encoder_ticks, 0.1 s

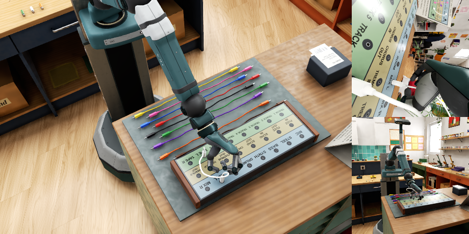R joints -11 56 83 -17 -61, 797 124 106, 62 -42 -67, 56 83 0, 13, tips 17 27 106, 17 67 108, 6 43 77. Torso joints 706. Base. Camera 1245 -135 1147, -56 16 -81, 38 92 -7
1920,2684,2989,1860,1349,13,17,27,106,17,67,108,6,43,77,706,0,0,2048

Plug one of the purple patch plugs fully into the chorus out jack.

1912,2624,3042,1867,1349,13,18,26,107,17,67,107,6,43,76,706,0,0,2048
